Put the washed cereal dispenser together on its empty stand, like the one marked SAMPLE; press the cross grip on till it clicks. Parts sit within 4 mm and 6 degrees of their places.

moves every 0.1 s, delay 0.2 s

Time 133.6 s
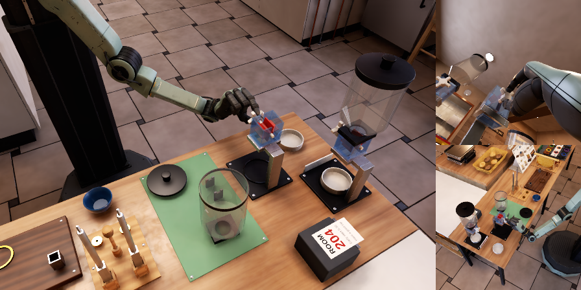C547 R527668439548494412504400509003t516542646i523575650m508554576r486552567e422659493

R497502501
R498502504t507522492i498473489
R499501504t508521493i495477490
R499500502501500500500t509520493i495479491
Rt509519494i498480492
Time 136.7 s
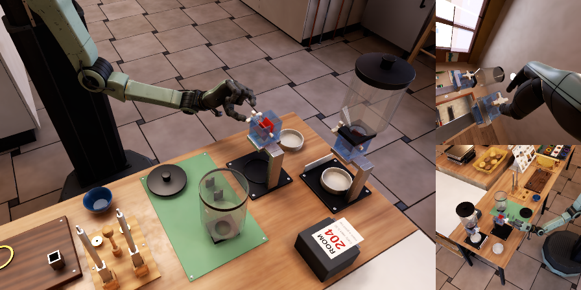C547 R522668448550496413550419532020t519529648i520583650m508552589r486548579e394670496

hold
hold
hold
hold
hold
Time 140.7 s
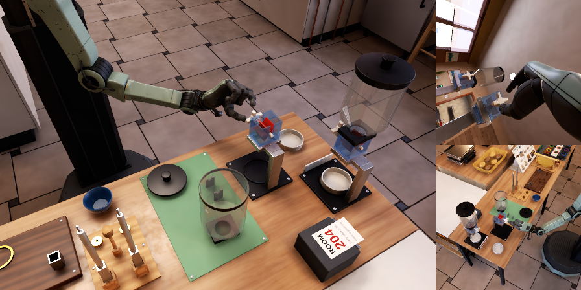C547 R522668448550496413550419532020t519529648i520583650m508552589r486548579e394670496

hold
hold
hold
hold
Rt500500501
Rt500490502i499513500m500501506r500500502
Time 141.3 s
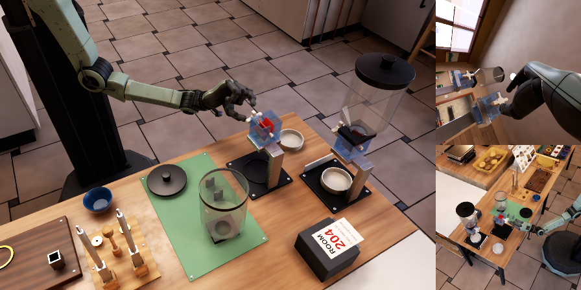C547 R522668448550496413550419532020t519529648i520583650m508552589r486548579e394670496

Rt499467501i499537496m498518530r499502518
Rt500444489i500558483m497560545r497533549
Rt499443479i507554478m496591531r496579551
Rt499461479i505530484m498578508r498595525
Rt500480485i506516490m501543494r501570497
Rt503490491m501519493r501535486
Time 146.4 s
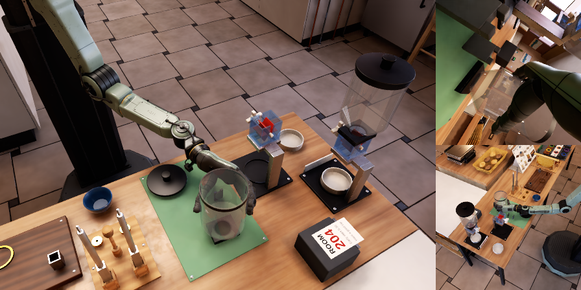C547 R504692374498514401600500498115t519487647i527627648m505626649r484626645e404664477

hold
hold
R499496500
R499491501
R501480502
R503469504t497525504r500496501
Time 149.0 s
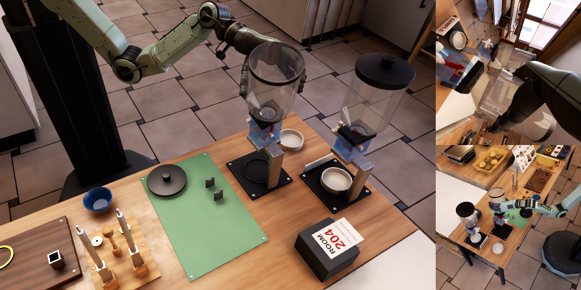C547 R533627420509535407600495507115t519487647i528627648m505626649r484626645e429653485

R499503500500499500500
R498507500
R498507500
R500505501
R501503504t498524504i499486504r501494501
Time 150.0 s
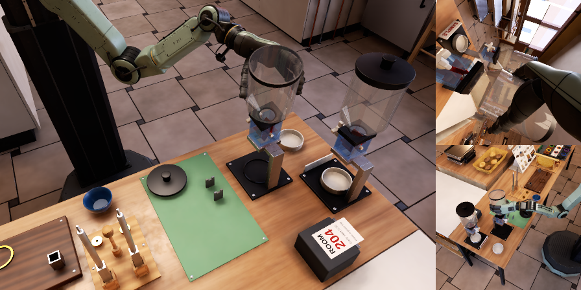C547 R534630423510535407600495508115t518487647i528627648m505625649r484625645e427654487

R501504507495500501500
R501504509493500501500
R501505509492500501500t501524504
R501506508491500502500
R501507505492500502500
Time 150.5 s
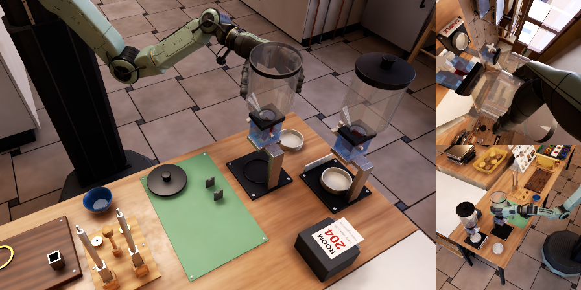C547 R534631427510524403600497509115t517487647i527627648m505625649r484625645e425656490

R500507503494500502500
R500507500496501502500
R500507497498502501500
hold
R500500498500501501500
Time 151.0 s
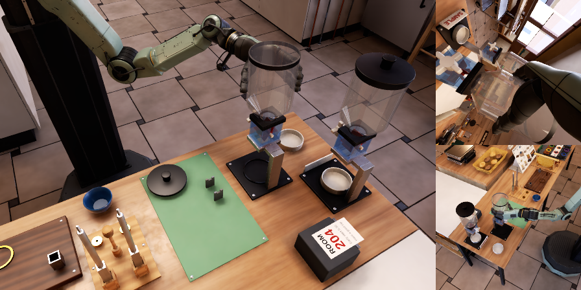C547 R534634428508514401600499508115t519487647i527627648m505625650r485625645e422658492

R499499500
hold
R500500500t500518504i500489503m500495501r499496501
Rt500506501i500496501m500498500r500499500
R500501500t499500500i500501500m500501500r500501500
Rt500499500
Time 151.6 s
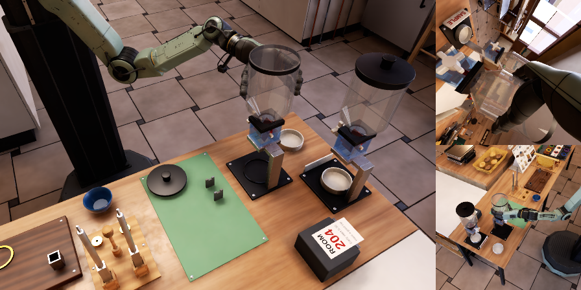C547 R534634428507514401600500507115t519487647i527628648m505626649r485625645e423658492

Ri500499500m500501500r500501500
Rt501500501i500499500
R499500501t501499500i500503498m500503499r500503499
R499500506t501496499i500507495m500506497r500505497
R499500514t501492496i501513491m500509494r500505496
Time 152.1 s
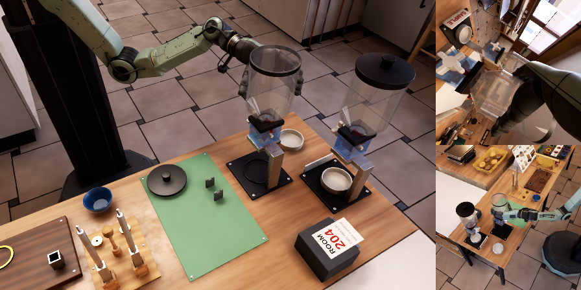C547 R534634428507514401600500507115t519481645i527631646m505628649r485628645e423658492

R498500526t500491494i501509493m500510493r499510493
R497500535t500495496i500504497m500505496r499507496
R497499538t500500499i500499501m500501500r499504498
R498499536t500502500i500498502
R499499528i500497502m500499501
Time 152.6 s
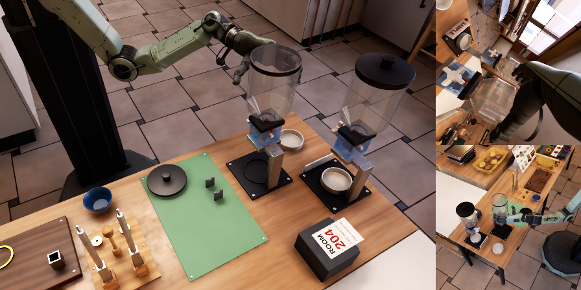C547 R533634443507514401600500507115t519474641i527641639m505638642r484638638e421659498

R499500518i500497502
R499500508i500497502
R499500502
hold
hold
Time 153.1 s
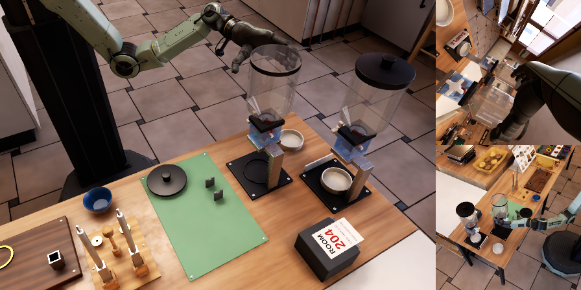C547 R532634452507514401600500507115t519476641i527636642m505637643r484638638e421659502

hold
Rt500501501i499499501m500491501r500498501
Rt500504503i496495503m500462498r499478503
Rt501510506i494491505m501432478r500432490
Rt500510506i494490505m502431454r502417455
Rt500508504m502458455r503442443
Rr503479455
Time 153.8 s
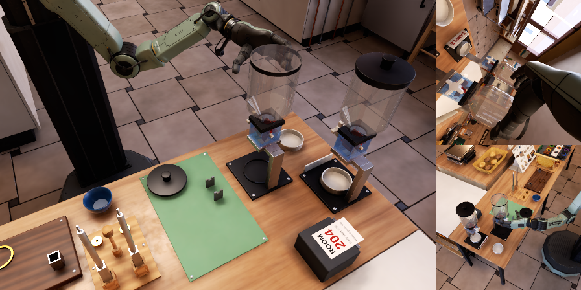C547 R532634452507514401600500507105t520482645i522630646m506580632r483587637e421659502

Rm501497492
Rm501498493r501499493
R500500501t500502501i500498501
R501502506501498500500t500505501i500495501
R502505512502495501500m500500499
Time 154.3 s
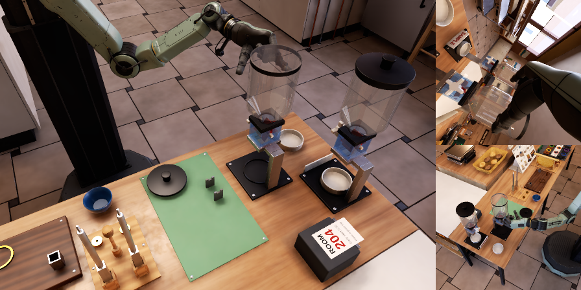C547 R532634452507514401600500507082t520488648i520625648m508553592r487548581e421659502

R504511519504492502500t500501500i500497501
R507518522505488503500t500504502i500494502m500500499r500500499
R512525519506486504500t500499500i500499500m499500500r499500500
R516530513507485504500m500500501
R518535507507484504500t500502500i500497500m500500499r500500499
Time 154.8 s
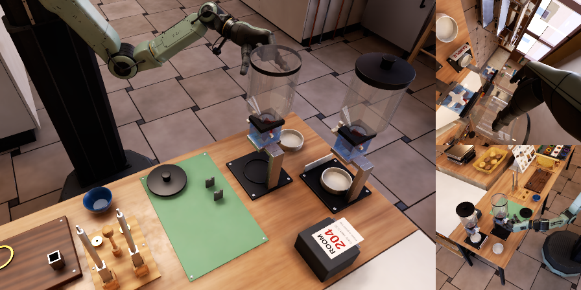C547 R536641461521520404598503522073t520493649i520617651m508552589r487548579e417661502

R519538503507484505500t500501500i500502500m501500500r501500500
R520538500508484505500
R521539498508483504500m500500501r500500501
R521539497508483504500
R520539496507484504500
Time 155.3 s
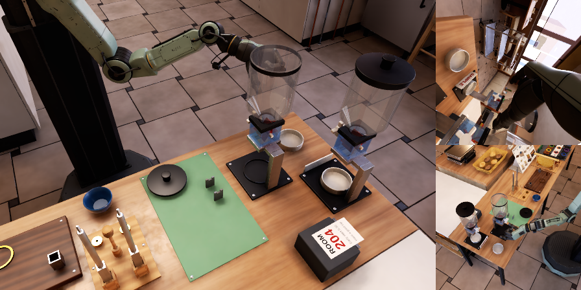C547 R547661465545535418586506550074t520493649i520620650m508552589r487548580e415662497

R519538496507485503500
R518538496507486503500
R517538496507487504500
R515538495506487504500
R512537495505488503500
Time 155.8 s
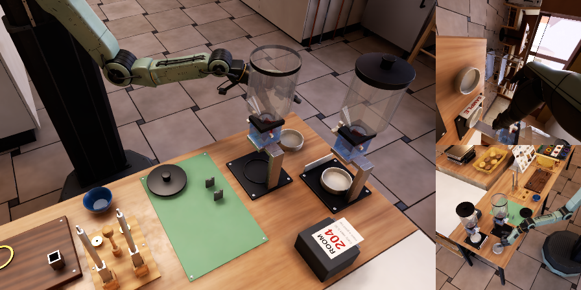C547 R559683464562548438569504572074t520493649i520620650m508552590r487548580e421659490

R509537496505489503500
R506531497505491502500
R503521498503494501500
R501512499502497501500
hold
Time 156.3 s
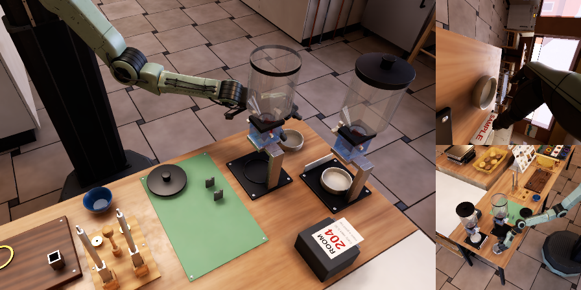C547 R564703463570556455554500584074t520493649i520620650m508552590r487548580e429652483

hold
hold
hold
R500508500
R500516500
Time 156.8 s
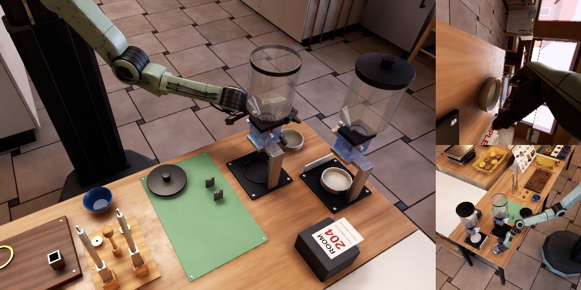C547 R565705463570557457552500585074t520493649i520620650m508552590r487548580e430652483

R500521500
R500521500t500501500
R499515500t500504500i500497500
R500508500t500508500i500493500
Rt500510500i500491500
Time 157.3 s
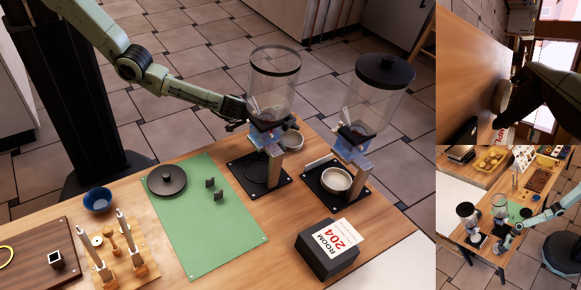C547 R565714463570557457552500585072t520495649i520619650m508552590r487548580e433649482

Rt499500500i499499500
R499500500t500503500i500496500m500500498r500500498
Rt500508501i500491501m500499496r500500496
Rt500514501i500487501
Rm500500496r500500496
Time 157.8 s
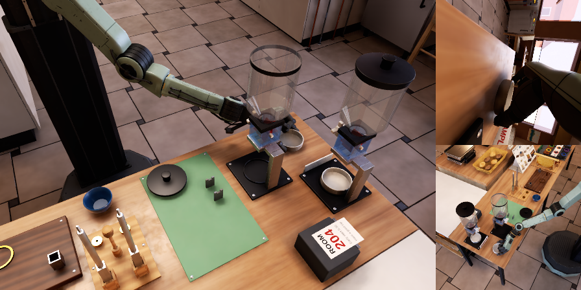C547 R565715463570557457552500585060t520502649i520610650m508552588r487548578e433649482

Rt500512500m500500496r500500497
Ri501489501m500500496r500500497
R500499500m500500496r500501497
R500496500m500500496r500501497
R499491499
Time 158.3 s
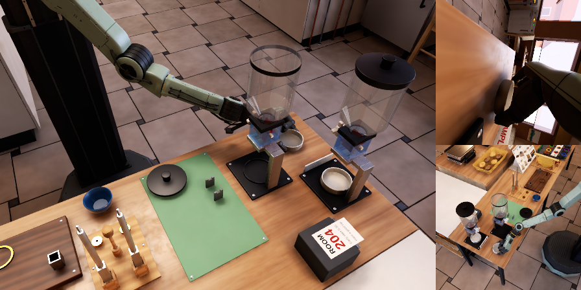C547 R565715463570558457552500585059t519503649i520610651m508552582r487548573e433649482

R494484496m500500497r500501497
R486479491500501500500
R475481484500503500500m500501498r500501498
R466485478500504500500r500501498
R461489473500504500500
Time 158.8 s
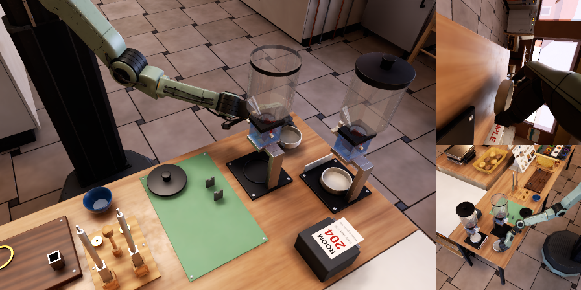C547 R558707459569558456554500584059t519503649i520610651m508552577r487550569e424656482

R459493470500504499500m500501499r500501499
R461497466500505500500
R466500462500505500500
R477508460500506500500
R487516462499506500500
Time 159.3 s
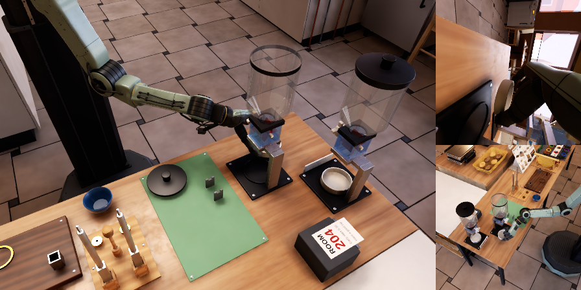C547 R537703441565558451561499579060t519503649i520610651m508554576r487551567e407664481

R495516471499504500500
R499512481500503500500
R500506491
hold
hold
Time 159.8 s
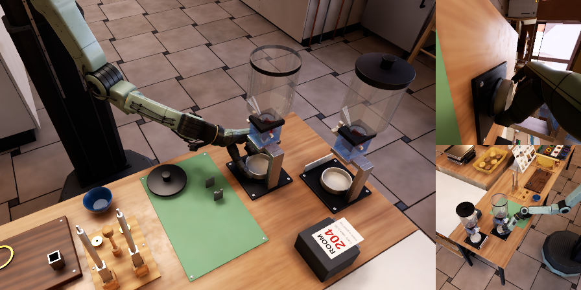C547 R533710427562558446566499575060t519503649i520610651m508554576r487551567e407663477

hold
R500503500
R500506499
R500505499
R500504500
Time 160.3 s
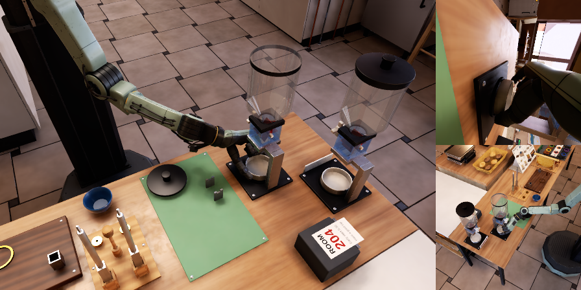C547 R533712427562557446566500575060t519503649i520610651m508554576r487551567e407663477

hold
R500501500
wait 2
Rt501508501i500492501
R500501500t500503500i500497500
Rt500499500i500501500
R500500501
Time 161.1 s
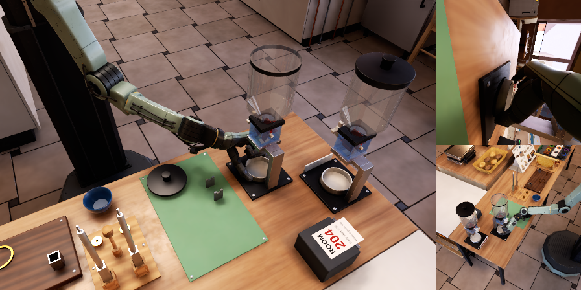C547 R533713427562557446566500575061t519502649i519611650m508554576r487551567e408663477

R498496502t500499500i500501500
R494491505
R487486511t500497500i500503500
R481484517t500492500i500507500m500499504r500499504
R479487518m500498508r500499506
R482491515m500498509r500499506
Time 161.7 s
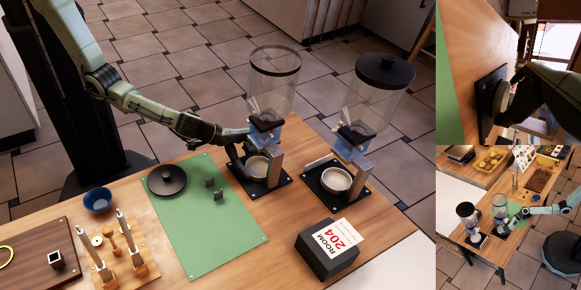C547 R529708431561558446566500575065t519499649i519614650m508554576r487551567e401666481

R491496508m500500507r500499507
R498500502m500501506r500499506
Rr500499505
hold
R499499500t500501500i500501500m500500501
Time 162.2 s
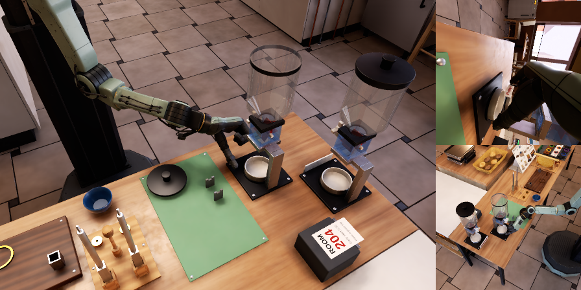C547 R523705436562558446566500575074t519493649i519619650m508552588r487549578e396668485

R493497503t500505500i500497500
R485495506500499500500t500508500i500494500
R472491506500498501500t500510499i500492499
R460486504500497501500t500510500
R453485498501497501500t500510500
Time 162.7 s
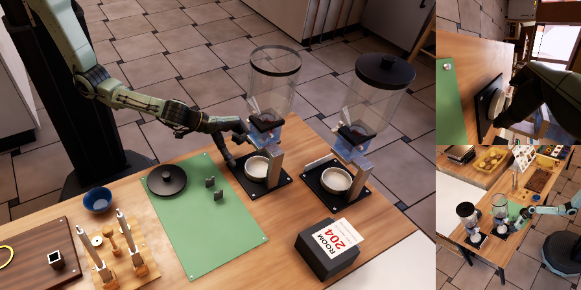C547 R519704438562558447565500576063t519500649i520611652m508552589r487549579e390670488

R451485491501497502500t500511500i500497499
R451486484501497502500t500511500i500493500
R451488480501497502500t500510500i500490500
R451489478501497502500t500510500i500490500
R452491477501497502500t500508500i500490500
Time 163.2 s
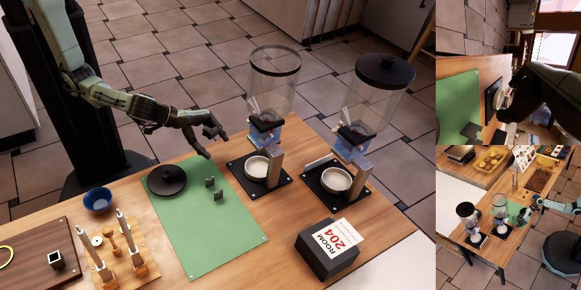C547 R492696434564560452561500580043t519516649i520604650m508552589r487549579e377672493

R453494475501496502500t500501500i500490500
R454500475501496502500t500502500i500494500
R459510477501497502500t500502500i500495500
R466517480501497502500t500500499i500499500
R478518487501498502500t501506499i501492499m500500498r500500499
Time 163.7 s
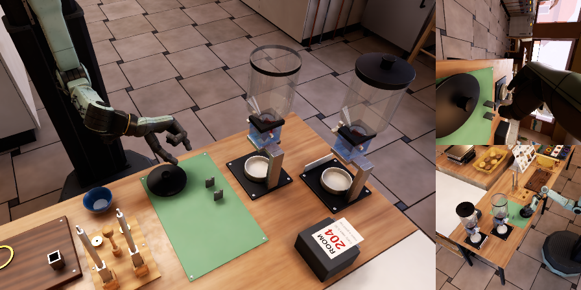C547 R466693422566562457554500584029t519524649i520590650m508552589r487549579e374672492

R489516493501499502500t500501500i500498500m500500501r500499500
R496510497t500504500i500496500m499500500
Rt501510498i501490498m500500497r500500497
Rt500499500i499500500m500500501r500500501
Rm500500501r500500501
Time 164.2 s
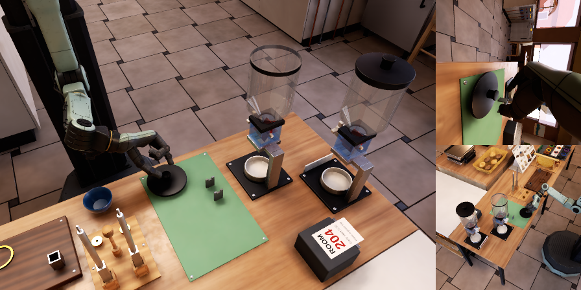C547 R458701417566564461552500586022t520528648i520585650m508552589r487548579e374672490

R500501500i499506501
R500508500
R500515500
R499520500
R499520500t500502500i500499500
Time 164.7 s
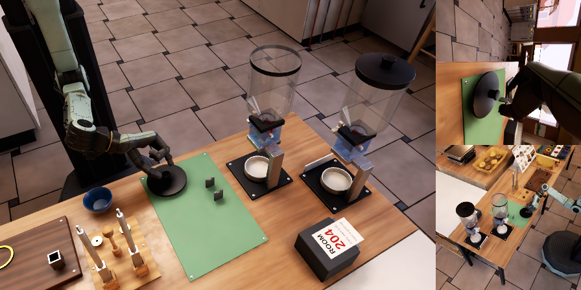C547 R458704417565564460552500586023t519526648i520586650m508552589r487548580e374672490

R500514500t500505500i500496500
R500508500t500509500i501492500
Rt500511500i501490500
Rt500499500i500499500
Rt500506499i500493499m500500499r500500499
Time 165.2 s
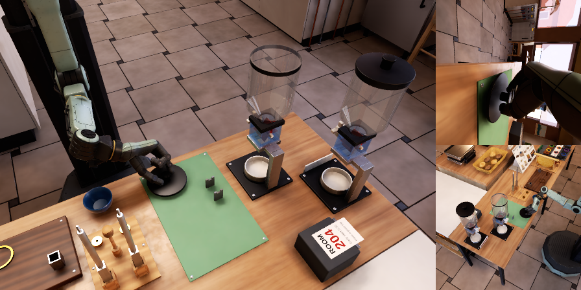C547 R457711417566564460552500585014t520533648i521580650m508552589r487548580e374672491

R500500500t501513496i502486496m500500496r500500496
Rt502519495i503481495
Rm500500496r500500496
R500499500t501517495m500500496r500500497
R500496500i502484495m500500496r500500497
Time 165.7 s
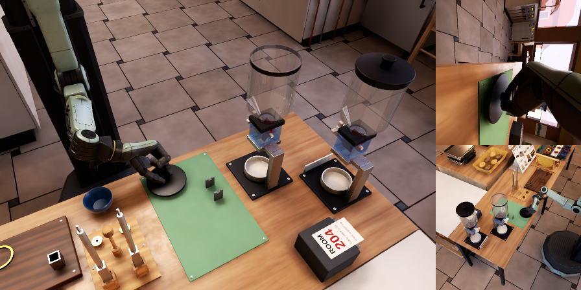C547 R457711417565564460552500585007t520537648i521575650m508552586r487548576e374672491

R500491500m500500496r500501497
R503479499500503500500m500500496r500501497
R506467497500506500500
R511458494500508500500m500500497r500501497
R516453491500511500500
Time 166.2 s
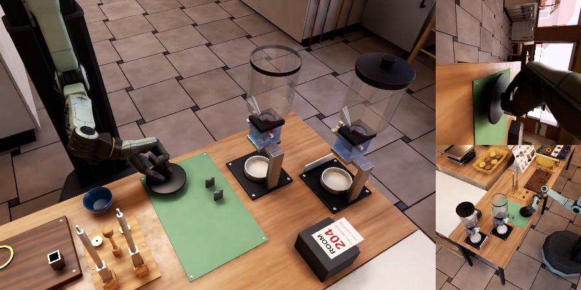C547 R458704416564565458555500584007t519538648i521575650m508552579r487549571e374672491

R519451488500512499500m500501498r500501498
R521451486500511499500
R522451485499510500500m500501499r500502499
R523453485500510500500
R523454485500510499500
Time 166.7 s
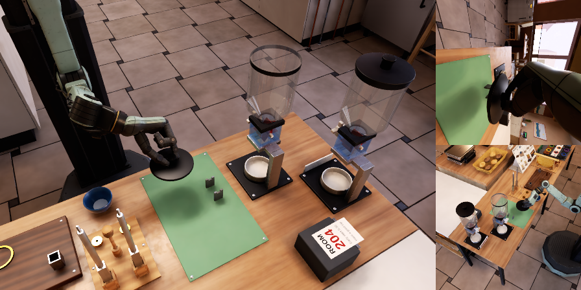C547 R467678410554565446571500571007t519538648i521575650m508553576r487550568e380671484

R524453485500509499500
R524452486499509499500
R524453486499510500500
R525453487500510500500
R527453488500509499500
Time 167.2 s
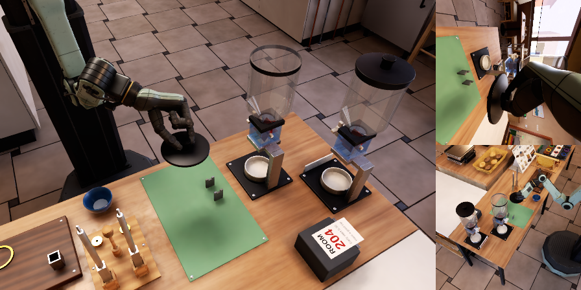C547 R480652401543564437583500556007t519538648i521575650m508554576r487552567e394665468

R527453490500509499500
R527453492499509500500
R529453495499510500500
R530454498500510500500
R531455502500510500500
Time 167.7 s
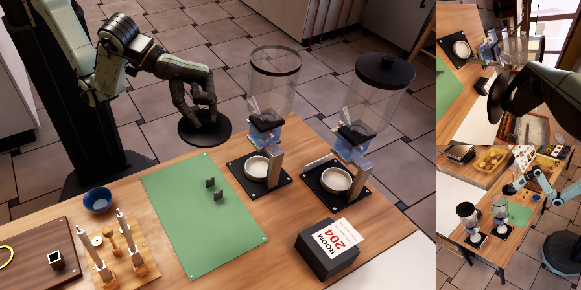C547 R496623394529565429592500538007t519538648i521575650m508554576r487552567e416651456

R533456506499510499500
R534459513499510499500
R534462519499509500500
R534468527500509500500
R534474533500509500500
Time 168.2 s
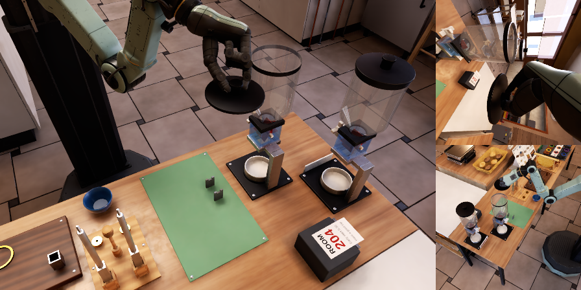C547 R512602398516565425598500521007t519538648i521575650m508554576r487552567e439632456

R533483539499509500500
R530492543499508500500
R525504542499507499500
R520512537499507499500t503517495
R513515526500505500500
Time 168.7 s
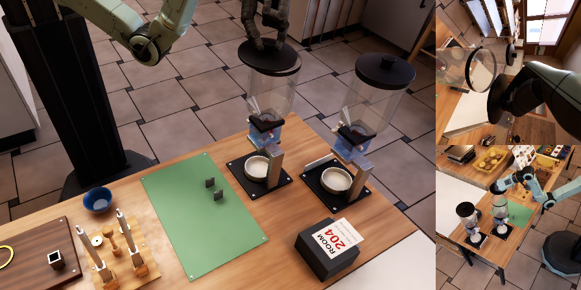C547 R530592418503565424600500505007t519538648i521575650m508554576r487552567e454623473

R507513514500503500500
R502508505
hold
hold
hold
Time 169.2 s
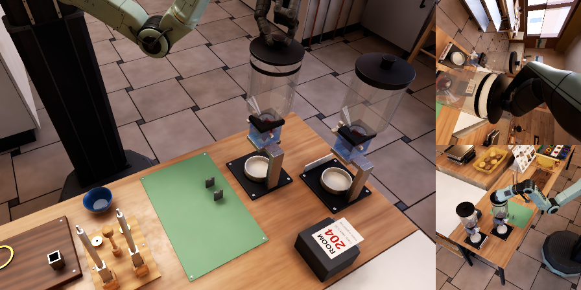C547 R535598428498564424600500497007t520538648i521575650m508554576r487552567e454626481

R500503500500500498500
R500506500500500497500
R499508500
R499509500
R500508501
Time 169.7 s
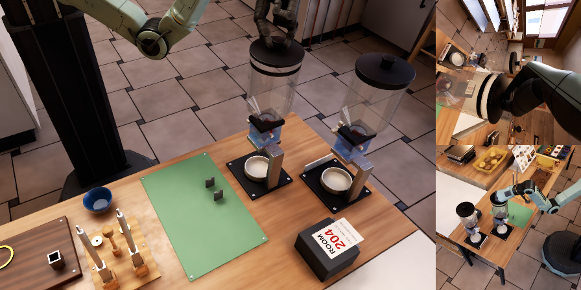C547 R535600428500564424600497497007t520538648i521575650m508554576r487552567e453628481

R500504501
R500502500
hold
hold
hold
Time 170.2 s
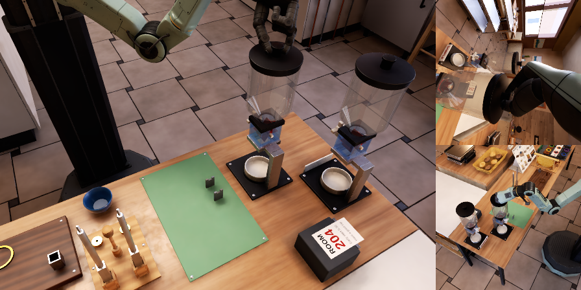C547 R534603428500564424600497497007t520538648i521575650m508554576r487552567e452630481

Rt501508498i501492498
R500501500t501500500i500499500
Rt500499500i500501500
hold
Rt500499500i500501500
R500499501
R500492505t500495500i499505500m500500501r500500501
R499484512t500491500i499509500m500500502r500498505
R499481524m500499508r500499506
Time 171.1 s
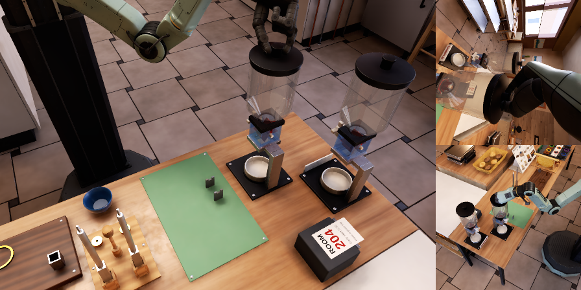C547 R535602429500564424600497497013t520534648i521578650m508554576r487552568e452629482

R500483536m500500507r500499506
R500488545m500500507r500499506
R500492546m500501504r500498505
R500496537r500498504
R499498526500500500500m500500503
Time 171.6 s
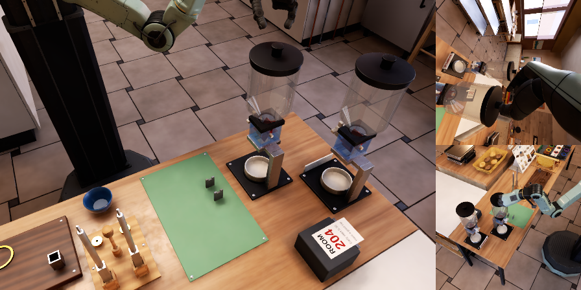C547 R534594449500564423600497498024t519526648i520586650m508553585r487549577e456626493

R499499512
R500500503r500500501
Rm500500502
hold
hold
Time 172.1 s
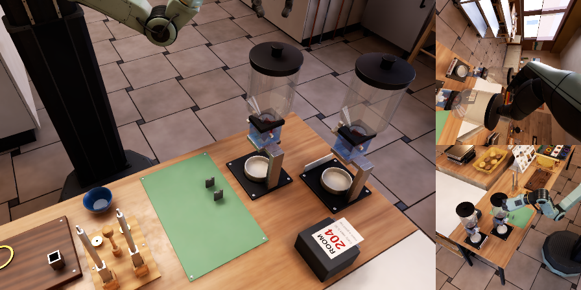C547 R534594456500564423600497498024t519526648i520586650m508553588r487548580e457626498

hold
hold
hold
hold
hold
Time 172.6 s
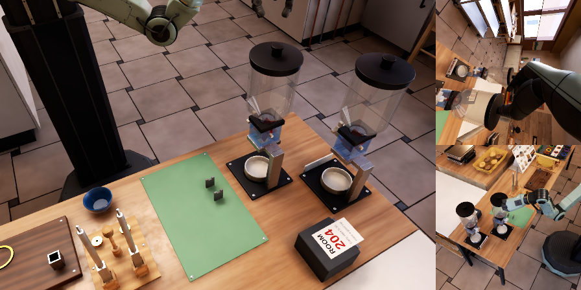C547 R534594456500564423600497498024t519526648i520586650m508553589r487548580e457625498

hold
hold
hold
hold
hold
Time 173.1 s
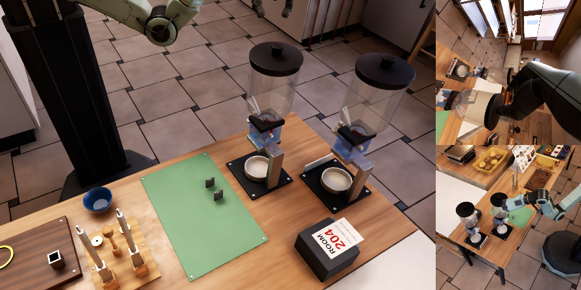C547 R534594456500564423600497498024t519526648i520586650m508553589r487548580e457625498

done
